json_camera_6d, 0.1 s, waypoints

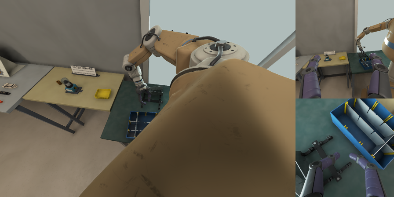R -7 22 734, 31 80 51, -72 55 -41, 24, tips 0 -21 146, 0 20 147. L -468 279 59, 22 -77 60, 97 20 -9, 126, tips 0 75 146, 0 -74 147. Base. Head -58 56. Camera 710, 0 -56 -83
{"right": {"position": [-0.007, 0.022, 0.734], "rotation": [0.613, 0.243, -0.752, -0.725, 0.551, -0.413], "gripper": 0.024, "thumb": [0.000, -0.021, 0.146], "index": [0.000, 0.020, 0.147]}, "left": {"position": [-0.468, 0.279, 0.059], "rotation": [0.049, -0.609, -0.792, 0.975, 0.201, -0.095], "gripper": 0.126, "thumb": [0.000, 0.075, 0.146], "index": [0.000, -0.074, 0.147]}, "base": [0.000, 0.000, 0.000], "head": [-1.011, 0.975]}

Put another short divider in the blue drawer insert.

{"right": {"position": [-0.002, 0.008, 0.744], "rotation": [0.668, 0.211, -0.714, -0.662, 0.607, -0.439], "gripper": 0.025, "thumb": [0.000, -0.022, 0.145], "index": [0.000, 0.021, 0.146]}, "left": {"position": [-0.468, 0.279, 0.059], "rotation": [0.050, -0.609, -0.792, 0.975, 0.202, -0.094], "gripper": 0.126, "thumb": [0.000, 0.075, 0.146], "index": [0.000, -0.074, 0.147]}, "base": [0.000, 0.000, 0.000], "head": [-1.008, 0.974]}
